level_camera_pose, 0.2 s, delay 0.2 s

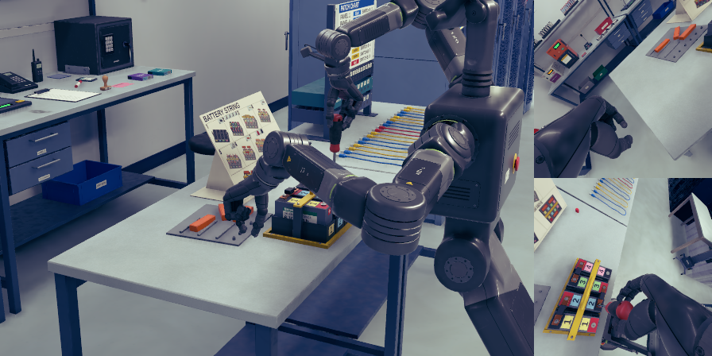R 186 485 1933, -22 95 -22, 67 31 67, 29, tips 15 25 124, 24 68 125, 6 69 125, -10 43 55, -22 42 51. L -37 592 1450, 0 100 0, 81 0 -58, 6, tips 16 -32 124, 16 -62 126, 6 -43 74, -10 -40 66, -22 -39 59. Base. Camera 792, 0 31 95, 100 0 0
R546621733478595478567531567029t500500500i500500500m500500500r500500500l500500500 L491648613500600500581500442006t500500500i500500500m500500500r500500500l500500500 B500500500

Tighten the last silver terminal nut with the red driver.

R547621733478595478568531566014t502513497i499493498m500493498l501499501 Ll500500499
